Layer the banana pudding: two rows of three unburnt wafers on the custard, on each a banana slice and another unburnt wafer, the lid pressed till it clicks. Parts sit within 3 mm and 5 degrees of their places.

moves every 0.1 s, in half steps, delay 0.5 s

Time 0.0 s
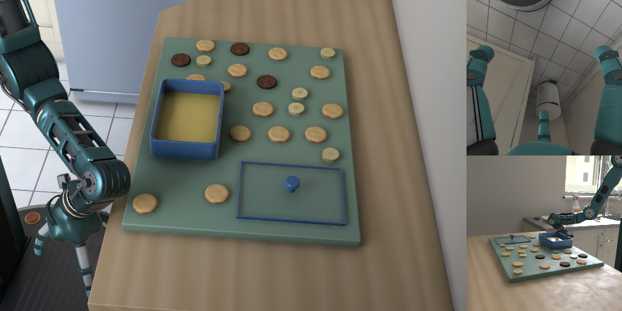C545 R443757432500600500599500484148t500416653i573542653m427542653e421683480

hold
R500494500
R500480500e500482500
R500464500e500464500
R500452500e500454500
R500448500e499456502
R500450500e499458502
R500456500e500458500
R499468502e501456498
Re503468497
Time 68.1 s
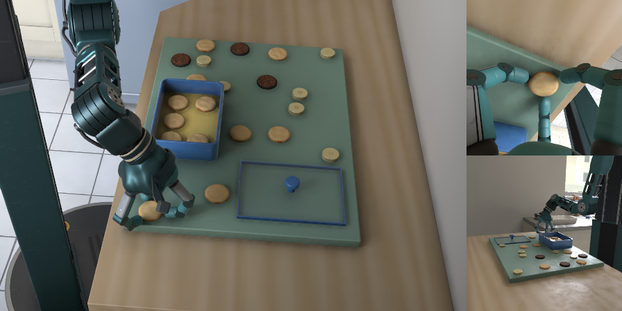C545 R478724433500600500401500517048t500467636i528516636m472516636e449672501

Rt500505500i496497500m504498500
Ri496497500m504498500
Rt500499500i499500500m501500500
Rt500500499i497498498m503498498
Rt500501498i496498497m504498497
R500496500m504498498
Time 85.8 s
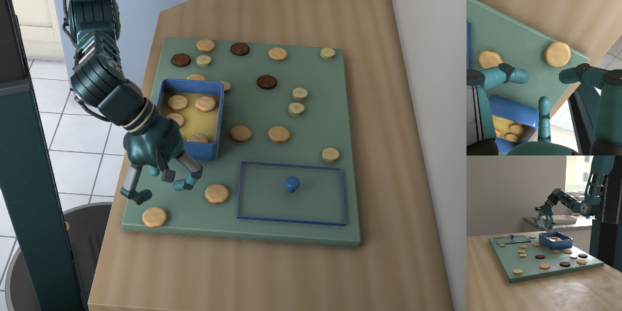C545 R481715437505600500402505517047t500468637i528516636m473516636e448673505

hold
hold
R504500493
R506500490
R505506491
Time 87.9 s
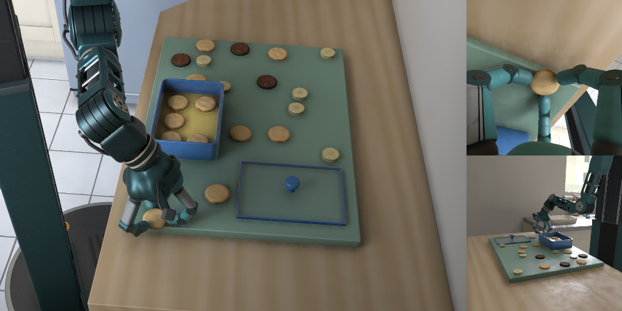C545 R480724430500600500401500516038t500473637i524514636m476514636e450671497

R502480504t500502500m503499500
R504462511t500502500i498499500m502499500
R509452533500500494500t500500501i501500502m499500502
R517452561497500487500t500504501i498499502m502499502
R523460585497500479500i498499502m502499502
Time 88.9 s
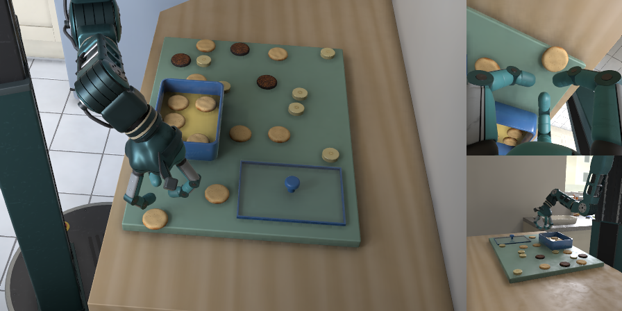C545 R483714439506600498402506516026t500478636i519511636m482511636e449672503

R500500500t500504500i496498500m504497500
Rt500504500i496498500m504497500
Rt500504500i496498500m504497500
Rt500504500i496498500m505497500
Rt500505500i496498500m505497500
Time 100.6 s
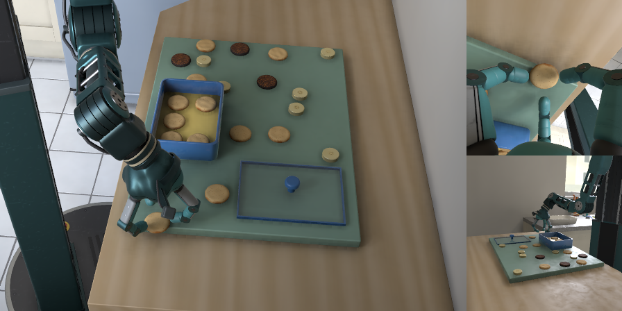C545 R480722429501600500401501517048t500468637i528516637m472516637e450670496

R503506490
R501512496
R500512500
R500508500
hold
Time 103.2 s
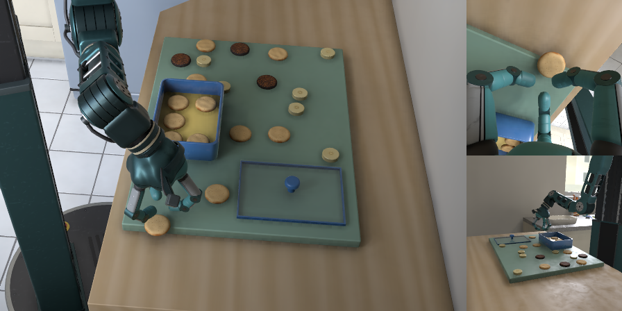C545 R482718431502600499401502517026t500477635i518510634m483510635e450672500

R501500498500500500500t500504500i496498500m505497500
Rt500504500i496498500m505497499
Rt500504500i496498500m505497499
R499500502t500504500i496498500m505497500
Rt500505500i496498500
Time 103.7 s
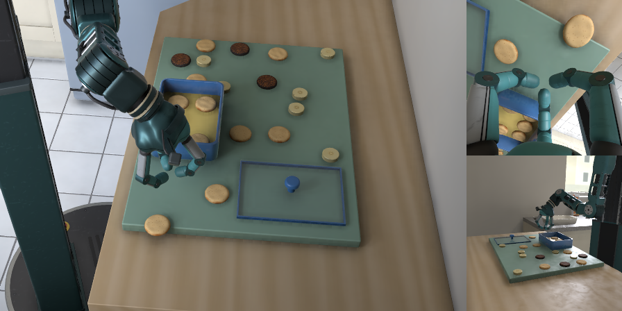C545 R486713446514599497402514516014t500484636i514508636m487507637e447674512

R500496497t500494500i505503500m492505500
R498490496t500488500i510506499m487508499
R496486483502500504500t500485499i515509499m483510499
R491490467501500508500t500482500i516509500m483510500
R488508446501500511500
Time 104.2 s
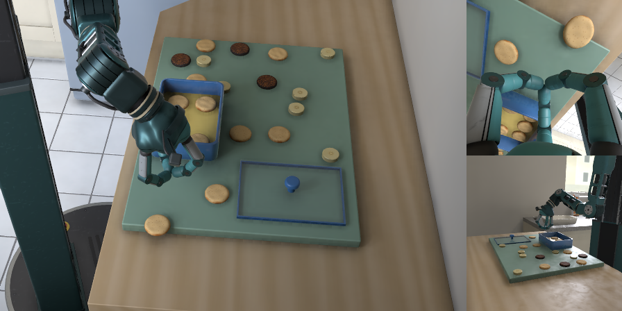C545 R486713446514599497402514516001t500490637i509505637m494504637e447674513

R484534432504500514500i507504500
R484546432504500514500
R485544443501500511500
R490534463499500507500
R494524482499500504500
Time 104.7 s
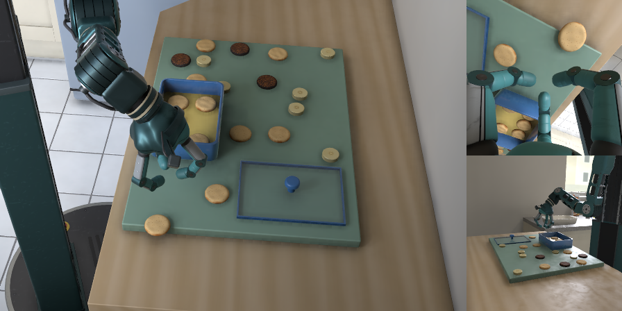C545 R485711442511599498402511516032t500476637i521512636m479512637e448673508

R498516496500500503500
hold
hold
hold
R501500496
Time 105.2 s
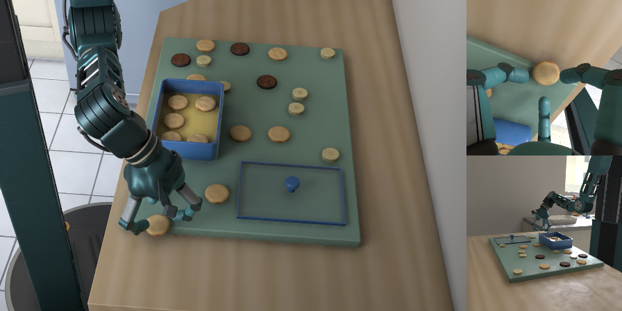C545 R481720427501600500401501517048t500468637i528516636m472516637e450670495

R504500493
R504504495
R501510498
R499510502
R500508500
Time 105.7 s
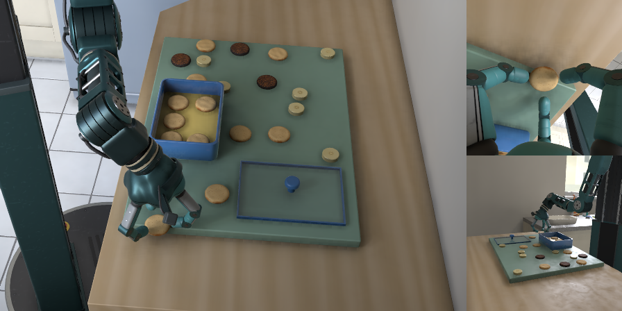C545 R481722426500600500401500517048t500468637i528516636m472516637e451669494

hold
hold
hold
Rt500505500i496498500m504498500
hold
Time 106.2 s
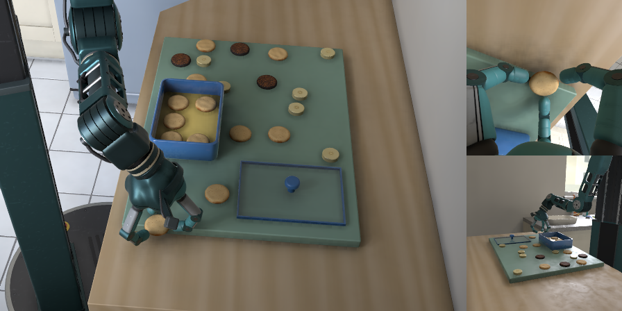C545 R481724425500600500401500516048t500468637i528516636m472516637e451669493

Ri496498500m505497500
Rt500506500i496498500m505497500
Ri496498500m505497500
Rt500499500i496498500m501500500
Rt500499499i498499499m502499499
Rt500501498i496498497m505497497
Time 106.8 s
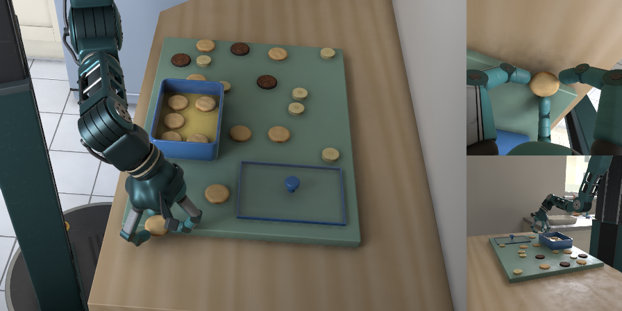C545 R481724425500600500401500517042t500471637i526515636m474515637e451669493

R500500500
R500492503i497498498m504498498
R502480510t500502500i498499500
R506466524500500497500
R511458546498500493500t500502500i499499500m501499500
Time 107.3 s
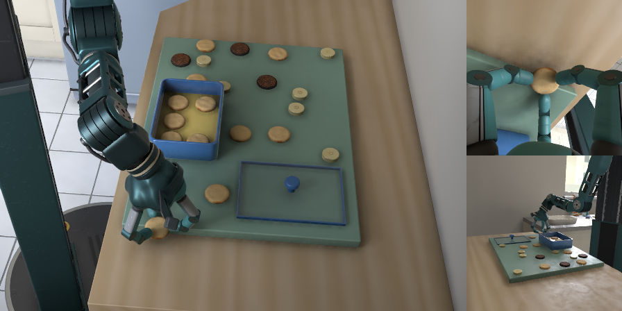C545 R481724425500600500401500517035t500474637i522513637m478513637e451669493

R516458571497500485500t500503501i498499502m502499502
R521466590498500477500t500504501i498499502
R523472600498500475500t500504501i497499502m503499502
R524476602496500473500t500504500i496498500m504498500
R524478602496500473500t500504500i496497500m504498500
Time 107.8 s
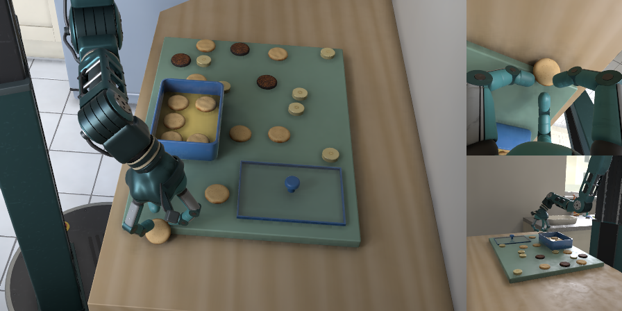C545 R482720428500600500401500517028t500476636i519511635m482511634e451670495

R524482602496500473500t500504500i496497500m504497500
R524484602496500473500t500504500i496498500m504498500
R525488604498500472500t500504500i496497500m504498500
R525490604498500472500t500504500i496497500m504497500
R522496595497500476500t500504500i496497500m504498500
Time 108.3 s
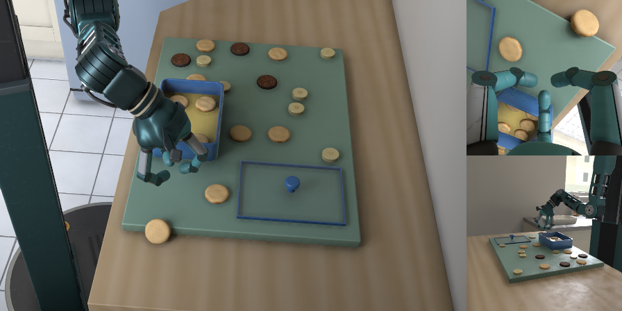C545 R488712450519598497403519516020t500481636i516509637m485509637e446674517

R519504576499500483500t500504500i496497500m504497500
R513512553499500489500t500505500i495497500m504497500
R507516529t500505500m504498500
R504514511t500501500i498499499m502499499
Rt500503498i495497496m505497496
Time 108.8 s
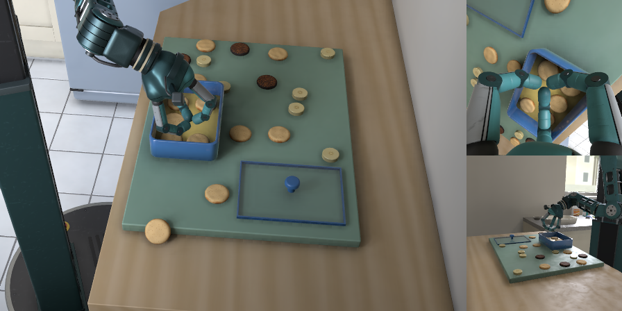C545 R495707476542591493411542515007t500487636i510506637m490506637e438670546

hold
R500500500
Rt500503498
R500498500502500501500t500500498i497498497m503498497
R500492497505502504500t500490500i507504499m493504499
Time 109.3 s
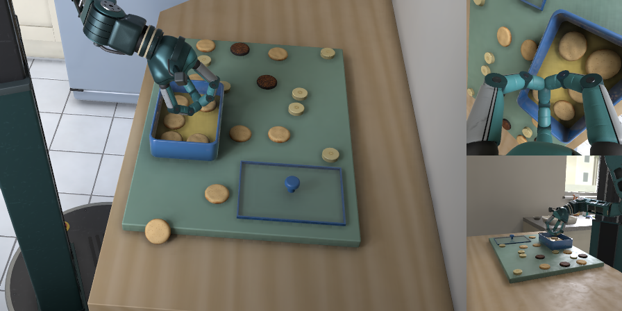C545 R498709489550586492415550515000t500492638i507504638m493504638e431665558

R498488490508502506500t500483501i517510499m483510499
R495488481511504509500t500478502i518511499m482510499
R494490466517506511500t500483501i516509500m484509500
R491492448521506515500
R485496427524508518500
R479502410526508519500
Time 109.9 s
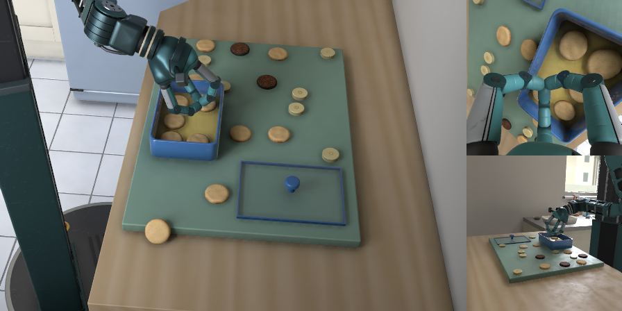C545 R498709489549587493414549516001t500490636i508504637m493504637e431666557

R479508401527508520500t500500499
R477510397526508522500
R476512398524510521500
R477514400523508519500
R477516400524508518500
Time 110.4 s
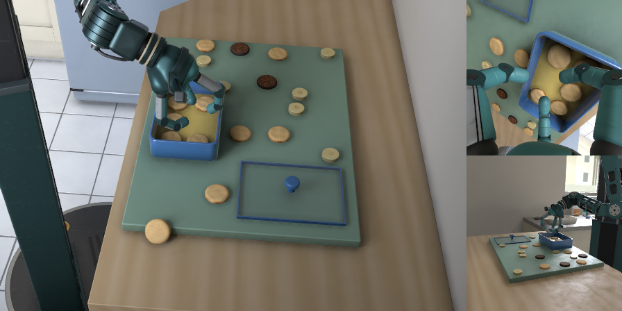C545 R496707479539592505411536527047t500467638i527516637m473516637e438672542

R477516400524508518500
R477518400523510519500
R479522401524510521500
R481524414524508521500
R485526430521508518500
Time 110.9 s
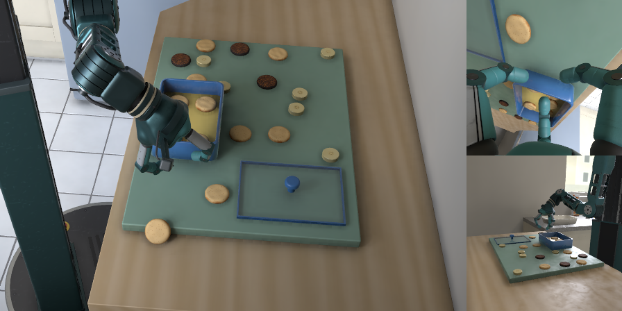C545 R489710453523594525409512540048t500467637i528516637m472516637e447673509

R490526453517506514500
R493524471514506512500
R496520486511504509500
R497518495506502505500
R498512499502500504500
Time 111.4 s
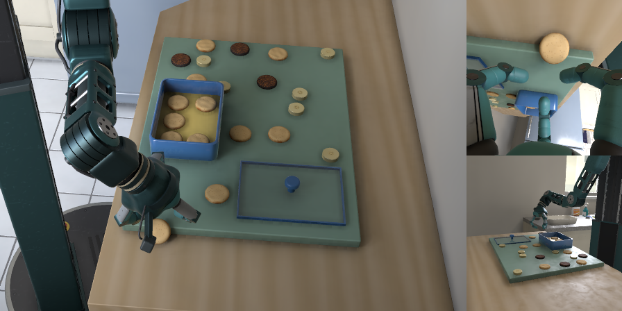C545 R483715428511588545413487547048t500467637i528516637m472516637e452661476

hold
R502500501500500500500
hold
hold
R499510507
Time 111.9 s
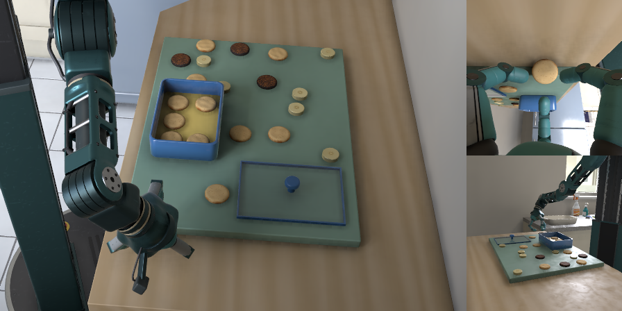C545 R481720421505583556416473548048t500467637i528516637m472516637e454646459

R500518513
R501522517
R503518513
R503516513
R499512510
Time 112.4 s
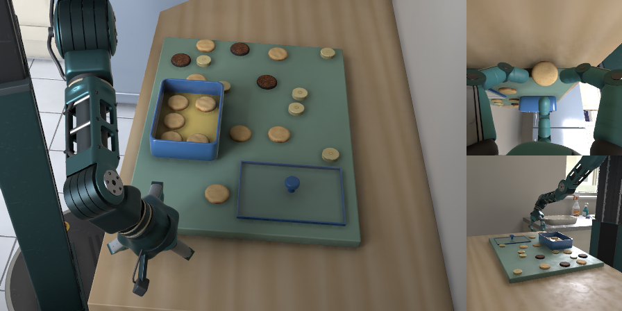C545 R481721421504583556417472547048t500467637i528516637m472516637e455645458

R499510507
R500508506
R502506504
R500504503
hold
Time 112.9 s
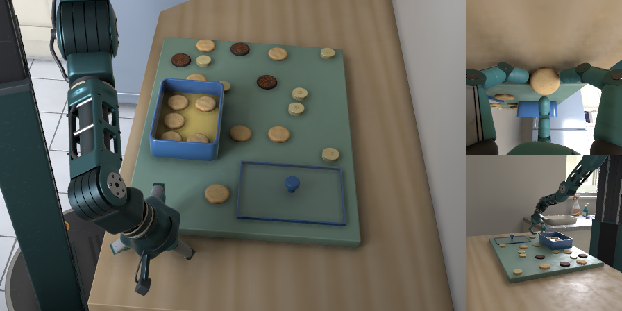C545 R482726425504583556417472547048t500467637i528516637m472516637e455648460

R499500502502500501500t500502500i498499500m503498500
Rt500505500i496498500m505497500
hold
Ri495497500m505497500
Rt500501499i499499499m501499499
Rt500503498i496498497m504498497
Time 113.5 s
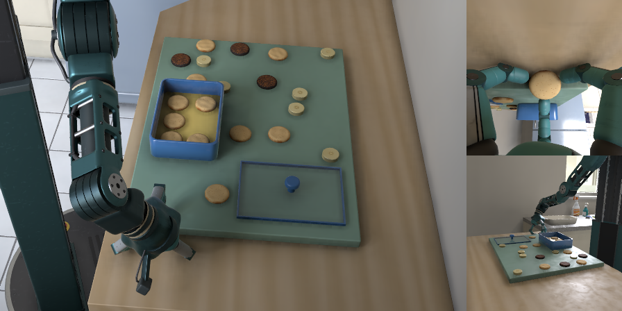C545 R482727426504583556417472548048t500468637i528516637m472516637e455649461

Rt500504498i495497497m505497497
R500494500
R500486500
R500476500497500500500i497498499
R502470501493500499500m503498499
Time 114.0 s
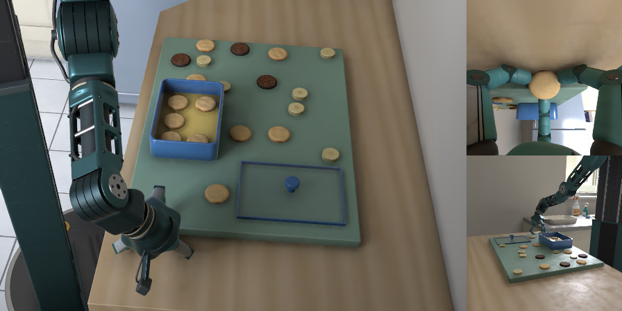C545 R481727426504582557417471547040t500471637i525514637m476514637e455648461

R502472507487500500500
R501478511480500502500
R503484515475500502500
R506486518473500501500
R506490524475500502500
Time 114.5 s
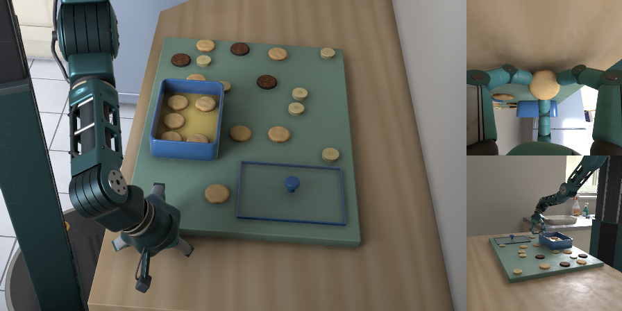C545 R481725425504583556417472548037t500473636i523514636m477513636e455651463

R508492525477500502500
R508496531480500502500
R509498533486500501500
R508500531492500501500
R508500522
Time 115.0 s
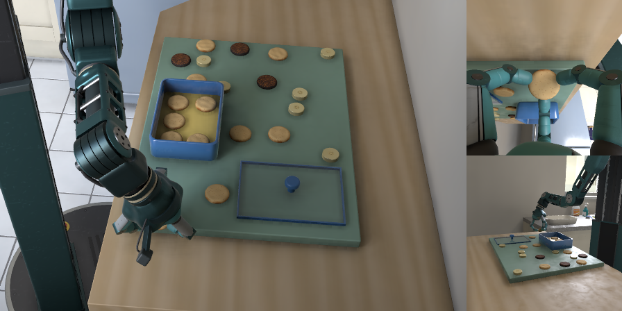C545 R482720428503592540417480552037t500473636i523514636m477513636e453662479

R503502513
hold
hold
hold
R500500503496498499500
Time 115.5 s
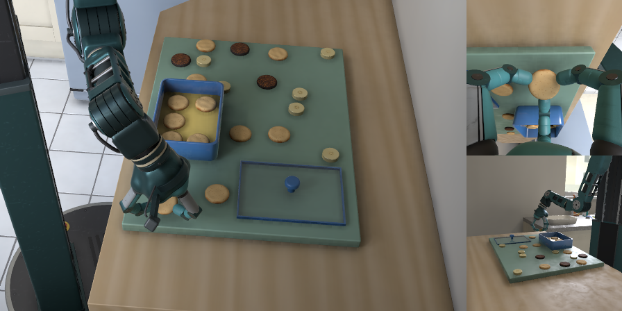C545 R484718435502597525417487555037t500473636i523514636m477513636e452669494

R502500507490496499500
R501502511484494500500
R499504510482494500500
R499508510479492500500
R499510510474490499500
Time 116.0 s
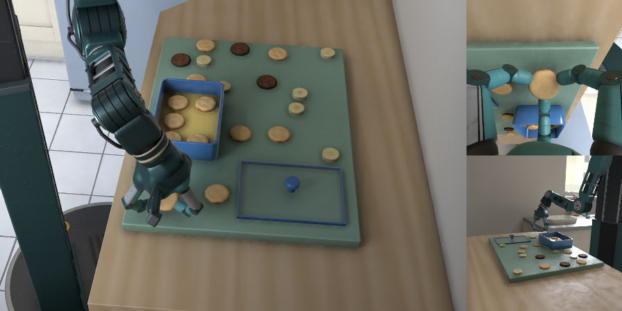C545 R485719436502597525417487555037t500473636i523514636m477513636e452670495

R501512508474490499500
R499514507479492500500
R499516504484494500500
R499516502490496499500
R500514500494498500500
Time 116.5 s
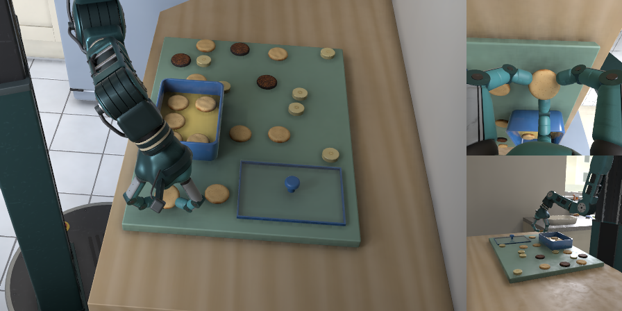C545 R485720438501599511415495552037t500473636i523514636m477513636e450672503

R500512500
hold
Ri498499499m502498499
Rt500501500i499499500m501499500
Rt500499500i501500500m499500500
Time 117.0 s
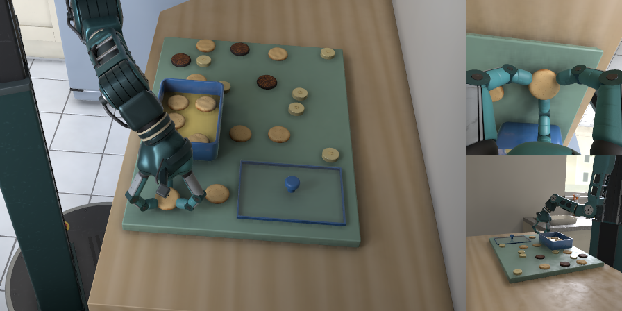C545 R485723439501600495411503546037t500473636i523514636m477513636e448674513

Rt500498500i501501500m499501500
Rt500497500i502501500m498501500
Rt500497500i503502500m498501500
Rt500497500i503502500m497502500
Rm497502500
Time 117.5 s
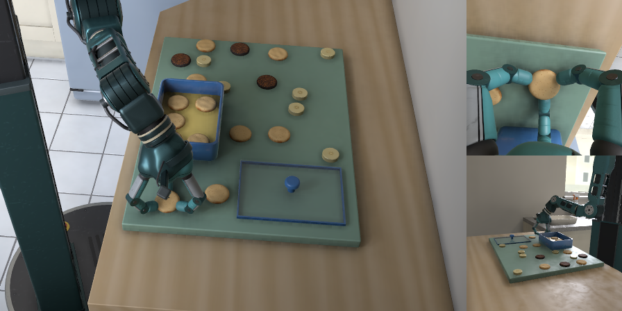C545 R485725439500600493411503546037t500473636i524514636m477513636e448674514

hold
R501496498503500500500
R501490498506500500500
R500486497510500501500
R500486497510500501500
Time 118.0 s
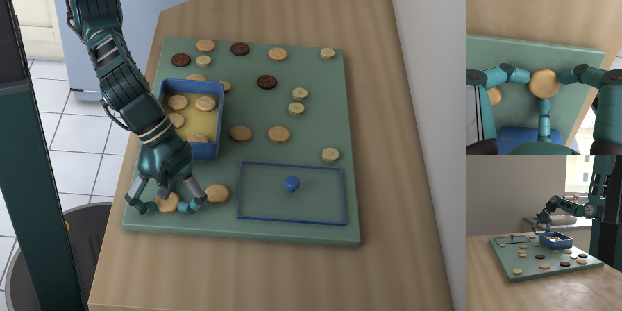C545 R485725439500600493411503546044t500469636i526515636m475515637e448674514

R500490497507500501500
R500496500
hold
hold
R500508503
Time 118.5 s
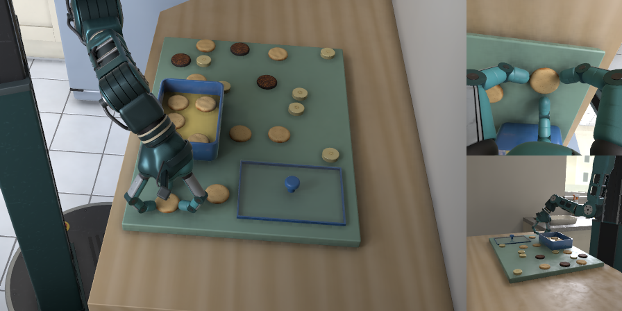C545 R485723439500600497411502546047t500468636i528516636m472516637e448674511

R500516503
R499518502
R500514500
R500508500
hold
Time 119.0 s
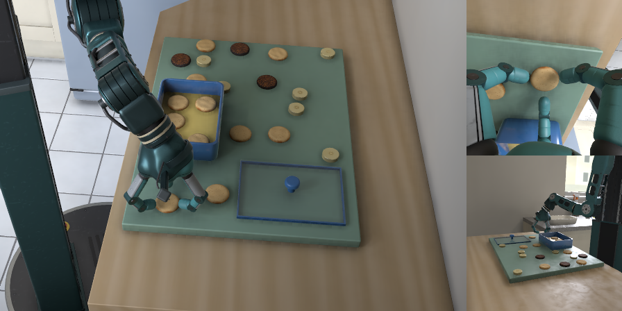C545 R485722439500600500411500546047t500468636i528516636m472516637e449673509

hold
Rt500504500i496498500m504498500
hold
Ri496498500m504498500
Rt500505500i496498500m504498500
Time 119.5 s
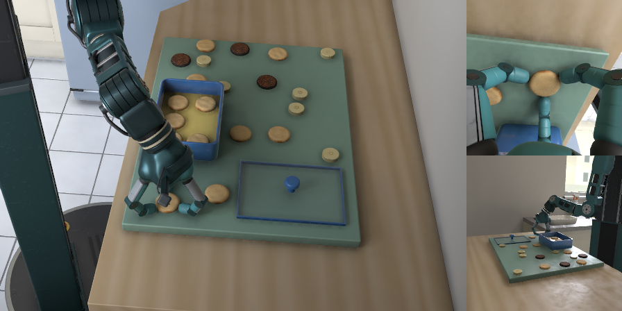C545 R485725439500600500411500546047t500468636i528516636m472516636e449673510

Rt500499500i499500500m501500500
Rt500502499i497498499m503498499
Rt500503498i495497497m505497497
R500502500
R500498500
R499492502t500503499m503498499
R502476504500498497500
R502456510498496493500
R507444529496492486500
R514440558494488482500
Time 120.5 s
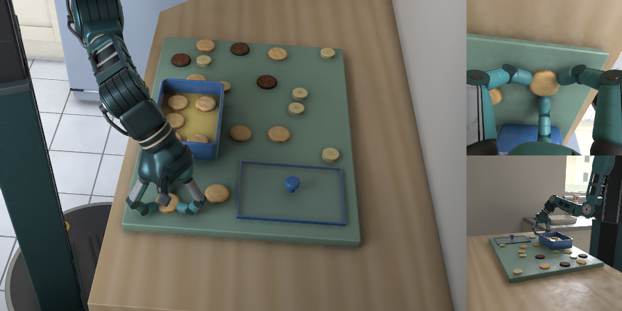C545 R485725439500600500411500546037t500472636i523514636m477513636e449673510

R519446584494486476500
R524458599492486475500
R526472606492486475500
R528482607492484475500
R526488606493484474500
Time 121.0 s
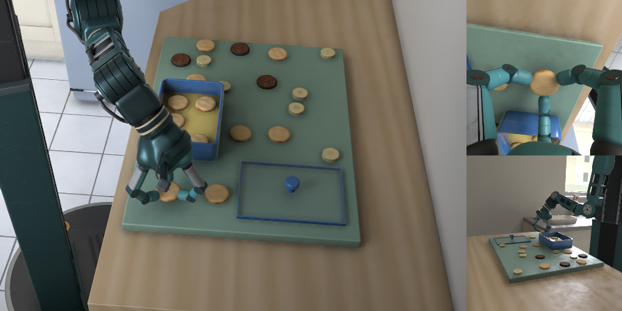C545 R485717442505600499410505543037t500472636i523513636m477513636e448674513

R526494606493484474500
R524502593493484474500
R519510574494486476500
R513514547495490481500
R506516524497494487500
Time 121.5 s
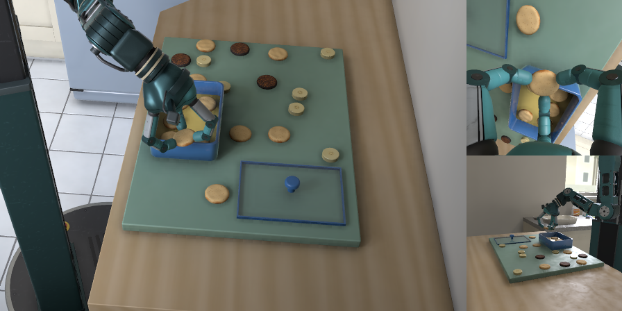C545 R492707466526596493409527530037t500472636i523513636m477513636e440673536

R502514507
R502508501500498497500
hold
hold
hold
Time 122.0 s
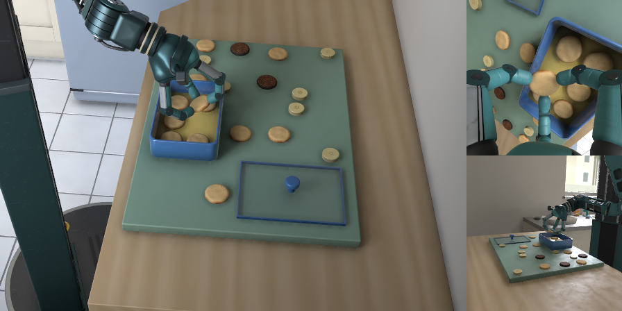C545 R498708488547588492414548516037t500472636i523513636m477513636e431666556

R499512502i497497499
R500524503
R500532503
R499534502
R500526500
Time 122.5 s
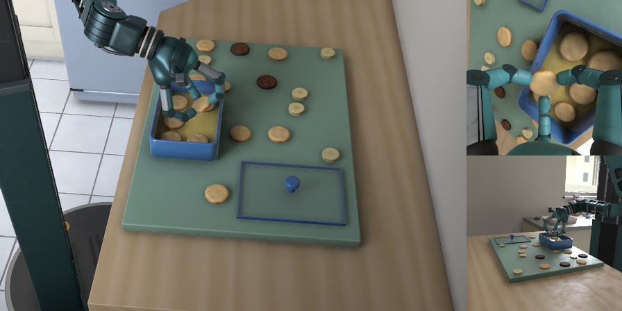C545 R499709489550586492415551515037t500472636i523513636m477513636e431665558

R500516500i498498499m502498499
Rt500501500i499499500m501499500
R500502500t500499500i501500500m499500500
Rt500498500i501501500m499501500
Rt500497500i502501500m498501500
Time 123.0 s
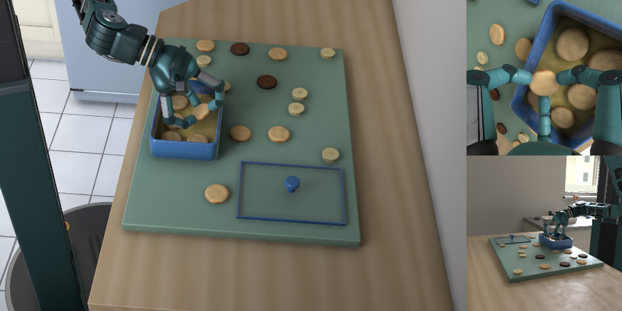C545 R499715489550586492415550515037t500472636i523513636m477513636e431665557

Rt500498500i502501500m497501500
Ri502501500
hold
hold
R501494498500500503500
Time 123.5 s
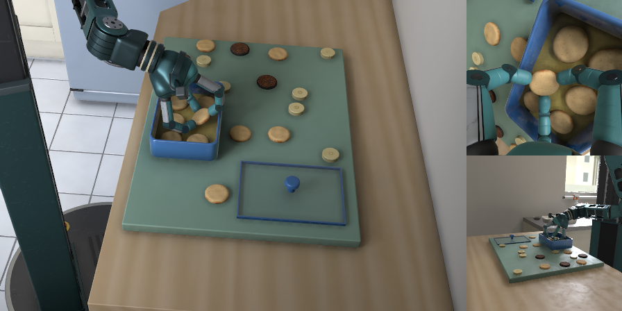C545 R499718489550586492415550515038t500472636i524514636m477514636e431666557

R503486497502500507500
R508480496503500513500
R514474493501500517500
R520468488503498524500
R524464487505498528500
R527464483505500531500
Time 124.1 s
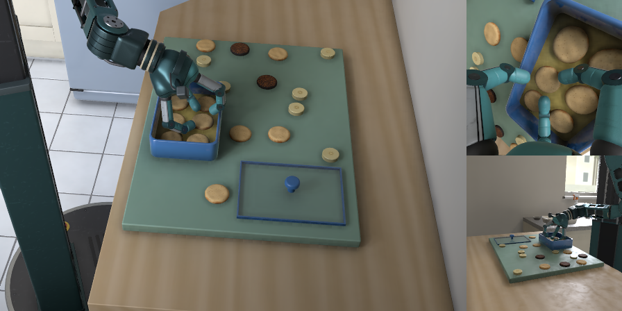C545 R499717489549587492414549515044t500470636i526515637m474515636e431666557

R527466483505502531500
R527472486504502532500
R526480488505500531500
R523494488504500527500
R516506490503500521500
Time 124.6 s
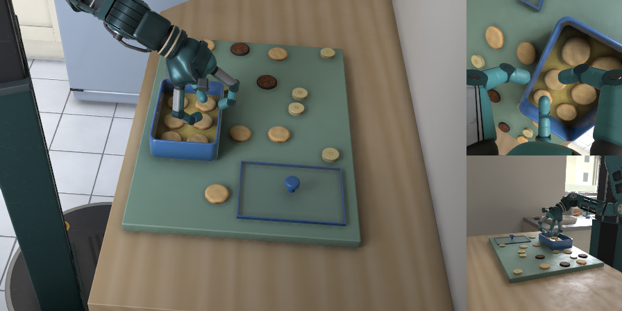C545 R502710487534594495407534515044t500470636i526515637m474515636e428669545

R509512495503500515500
R504512498
R501508498500500503500
hold
hold
